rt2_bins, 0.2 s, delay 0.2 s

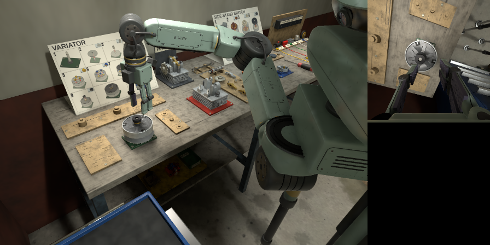R 658 -210 1010, 1 0 -100, -91 42 0, 48. Base. Camera 405 413 1449, 13 -78 -62, -98 -18 2

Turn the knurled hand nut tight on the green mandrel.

0 128 129 128 128 128 128 153 128 128 128
